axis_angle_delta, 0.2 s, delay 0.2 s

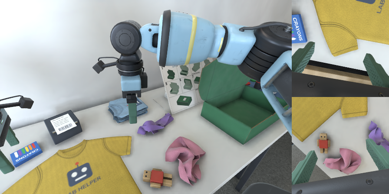R 536 -200 1020, 0 1 -100, 91 -41 0, 92. L 625 140 939, -1 0 -100, -100 0 1, 92. Base. Head -32 32. Camera 207 -47 1284, 73 -45 -52, -52 -85 0

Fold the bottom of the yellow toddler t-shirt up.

right position: 4.1 2.1 -5.6; rotation: -0.02 -0.02 1.00 7.9; gripper: 7.5
left position: 1.0 -0.1 -3.1; gripper: 7.5
base: 0.0 0.0 0.0
